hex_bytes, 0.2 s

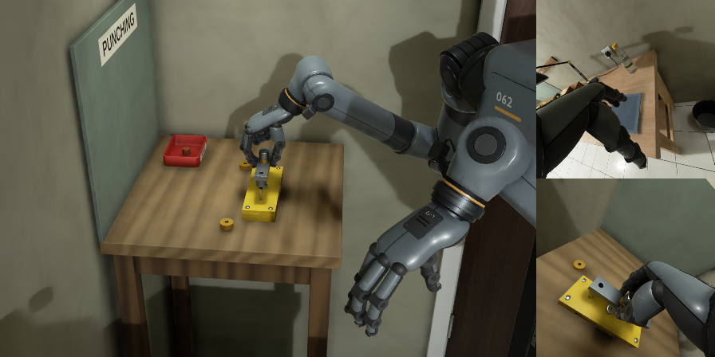R -11 725 1333, -1 100 -1, -100 0 10, 22, tips 17 26 124, 25 65 125, 6 65 125, -14 43 56. L 163 568 681, 0 100 0, 90 0 44, 96, tips 17 13 122, 29 -106 123, 6 -107 125, -18 -107 121. Base. Camera 822, 0 50 87, 100 0 0

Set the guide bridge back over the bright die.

80880D84C800800800EC3800800800800800800800800800800800800800800800800800800000800800800800800800800800800800800800800800800
